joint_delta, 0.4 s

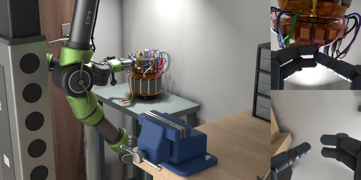R joints 4 -22 62 -141 -57 66, 390 -283 -1, 100 7 0, -7 100 1, 14, tips 0 -16 130, 12 15 131, -12 15 131. L joints -36 -23 100 -92 -80 14, 470 178 175, 100 6 1, -6 100 0, 0, tips 0 6 128, 12 -9 132, -12 -4 130. Torso joints 666. Base. Camera -619 -1354 672, 55 77 -32, 81 -59 -1

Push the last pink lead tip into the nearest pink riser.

R500500501501501498500t500500500i500500500m500500500 L499505475499499518500t500478480i500522484m500517487 B500500500
